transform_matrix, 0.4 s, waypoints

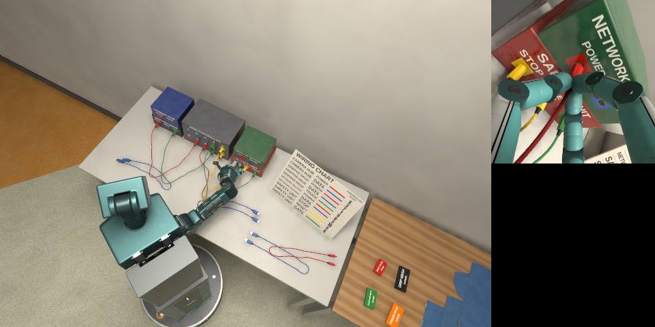R 249 -563 928, 42 -84 -34, -70 -54 47, 2, tips 0 -10 152, 6 3 151, -10 6 152. Base. Camera -364 -35 2449, 34 -33 -88, -58 -81 8
matrix: 0.582 -0.697 0.419 0.249 -0.040 -0.539 -0.841 -0.563 0.812 0.473 -0.342 0.928; gripper: 0.002; thumb: 0.000 -0.010 0.152; index: 0.006 0.003 0.151; middle: -0.010 0.006 0.152
base: 0.000 0.000 0.000

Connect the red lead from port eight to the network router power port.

matrix: 0.586 -0.695 0.417 0.255 -0.045 -0.542 -0.839 -0.573 0.809 0.473 -0.349 0.929; gripper: 0.000; thumb: 0.000 -0.005 0.150; index: 0.002 0.001 0.148; middle: -0.004 0.002 0.149
